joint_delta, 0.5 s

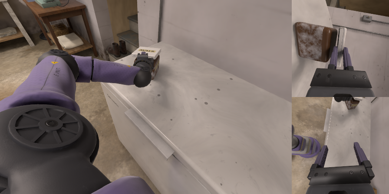R joints 81 41 -32 121 -74 87 -31, 304 -34 317, 15 74 -65, 89 19 42, 68. L joints 58 76 -78 99 -10 -70 21, 425 459 124, 66 73 -17, 11 13 98, 14. Torso joints 360. Camera 96 62 432, 44 51 -74, 76 -65 0

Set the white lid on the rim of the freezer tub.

R500501500501500500500500 L484490490503470479500515
